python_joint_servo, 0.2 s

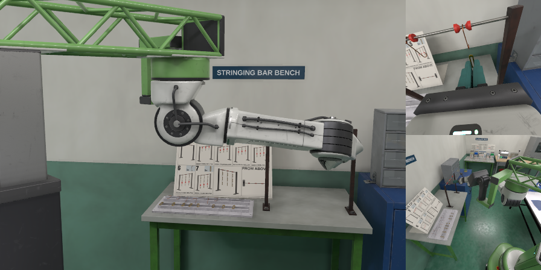R joints 49 84 -108 82 49 5 -143, 1087 -16 1054, 77 58 -26, 60 -80 0, 7. Torso joints 428. Base. Camera -325 -743 1337, 69 71 -14, 71 -70 0
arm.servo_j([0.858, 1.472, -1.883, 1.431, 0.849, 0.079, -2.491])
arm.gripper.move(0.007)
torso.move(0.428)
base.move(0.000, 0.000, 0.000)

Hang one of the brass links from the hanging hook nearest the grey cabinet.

arm.servo_j([0.838, 1.479, -1.885, 1.412, 0.854, 0.081, -2.483])
arm.gripper.move(0.000)
